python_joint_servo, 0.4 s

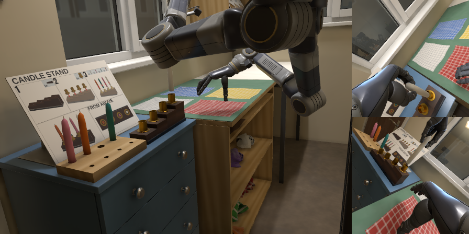R joints 91 24 -55 108 64 -83 -46, 437 -331 841, 27 14 -95, 84 45 31, 96, tips 15 -12 123, 21 106 124, 4 106 125, -13 107 122, -28 104 102. L joints -18 85 -56 57 42 -87 39, 552 -182 1010, 0 0 -100, -91 42 0, 13, tips 15 -32 124, 23 -60 126, 7 -58 125, -10 -43 56, -22 -42 51. Torso joints 500. Base. Camera -28 791 1121, 48 -83 -29, -87 -48 -8
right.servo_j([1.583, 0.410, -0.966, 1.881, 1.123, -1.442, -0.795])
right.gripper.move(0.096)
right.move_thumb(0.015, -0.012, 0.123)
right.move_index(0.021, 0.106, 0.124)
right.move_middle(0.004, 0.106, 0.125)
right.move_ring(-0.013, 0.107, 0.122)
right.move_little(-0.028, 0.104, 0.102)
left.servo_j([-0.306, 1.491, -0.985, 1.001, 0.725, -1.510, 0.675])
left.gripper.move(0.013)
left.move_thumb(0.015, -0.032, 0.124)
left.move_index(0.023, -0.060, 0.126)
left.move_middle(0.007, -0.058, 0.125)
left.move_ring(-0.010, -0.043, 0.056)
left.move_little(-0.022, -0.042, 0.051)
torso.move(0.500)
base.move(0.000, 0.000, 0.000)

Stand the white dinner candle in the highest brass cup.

left.servo_j([-0.303, 1.486, -0.985, 1.008, 0.723, -1.511, 0.677])
left.gripper.move(0.001)
left.move_thumb(0.017, -0.049, 0.118)
left.move_index(0.022, -0.050, 0.122)
left.move_middle(0.006, -0.052, 0.122)
left.move_ring(-0.010, -0.042, 0.056)
left.move_little(-0.021, -0.042, 0.051)
